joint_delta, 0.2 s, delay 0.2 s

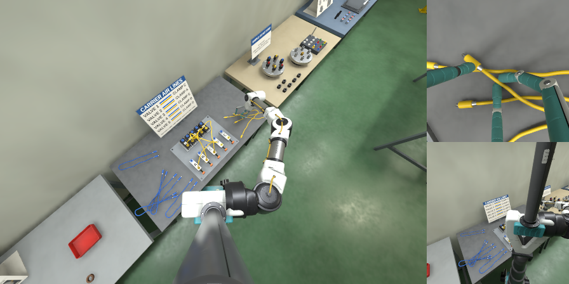R joints 79 31 -107 52 111 -57 121, 715 -277 15, 7 26 -96, -28 -92 -27, 29, tips 0 -47 200, 8 3 200, -7 3 199. Torso joints 505. Base. Head -2 69. Camera 34 -11 1144, 36 -1 -93, -4 -100 0

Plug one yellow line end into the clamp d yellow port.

R535525474556505498496486t500500499i494500498m505499499 B500500500
